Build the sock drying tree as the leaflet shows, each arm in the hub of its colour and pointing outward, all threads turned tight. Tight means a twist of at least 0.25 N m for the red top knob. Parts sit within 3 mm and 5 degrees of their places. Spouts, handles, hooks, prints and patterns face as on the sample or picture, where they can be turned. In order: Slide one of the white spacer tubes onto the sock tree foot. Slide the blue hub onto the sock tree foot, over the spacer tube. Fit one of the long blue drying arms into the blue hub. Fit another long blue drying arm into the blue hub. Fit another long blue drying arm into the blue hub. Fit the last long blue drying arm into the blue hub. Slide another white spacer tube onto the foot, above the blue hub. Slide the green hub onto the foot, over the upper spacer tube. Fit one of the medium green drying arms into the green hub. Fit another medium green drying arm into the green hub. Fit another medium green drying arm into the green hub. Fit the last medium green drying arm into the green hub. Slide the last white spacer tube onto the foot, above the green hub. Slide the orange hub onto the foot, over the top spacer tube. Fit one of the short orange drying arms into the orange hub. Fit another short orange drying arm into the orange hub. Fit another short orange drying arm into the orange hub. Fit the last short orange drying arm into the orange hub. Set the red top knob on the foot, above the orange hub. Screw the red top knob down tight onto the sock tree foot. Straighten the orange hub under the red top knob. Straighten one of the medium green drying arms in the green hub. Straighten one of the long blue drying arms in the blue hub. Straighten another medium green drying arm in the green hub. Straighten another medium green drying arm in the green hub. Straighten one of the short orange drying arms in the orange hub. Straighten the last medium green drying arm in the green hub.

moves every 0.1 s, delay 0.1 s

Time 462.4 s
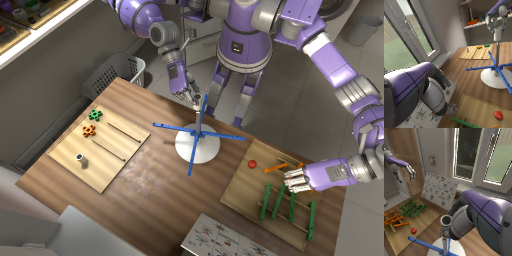C559 R504646365553584491484500401013t516527625i515565626m506545563r490543556e432601450 L574652301483596521595511528045t515483624i521423625m504423625r488422622e627635359

hold
R500500500500500500500
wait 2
R500501500
R500503500
R500505500
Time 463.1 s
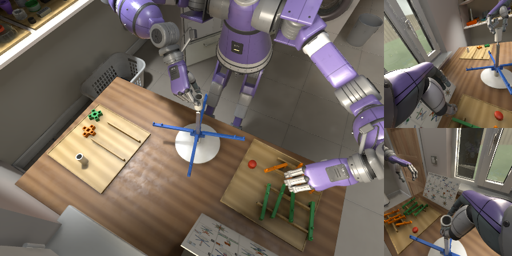C559 R504647365553584492485500401013t516527625i515565626m506545563r490543556e432601450 L574651301483596521595511528045t515483624i521423625m504423625r488422622e627635359

R500507500
R500509500500500501500
R500511500
R500513501
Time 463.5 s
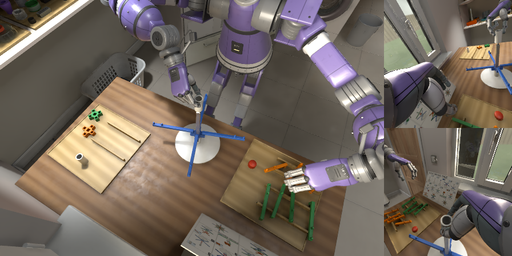C559 R504650365553584492485500401013t516527625i515565626m506545563r490543556e431603449 L574651301483596521595511528045t515483624i521423625m504423625r488422622e627635359

R500515501
R499520500
R500527500
R500533500e499516495
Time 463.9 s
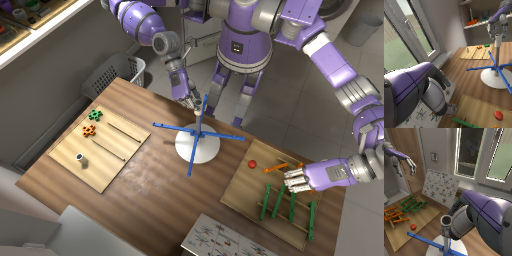C559 R504656366553585492485500401013t516527625i515565626m506545563r490543556e431606448 L574651301483596521595511528045t515483624i521423625m504423625r488422622e627635359

R500538500e499519495
R500542500e500524494
R500541500
R500542500
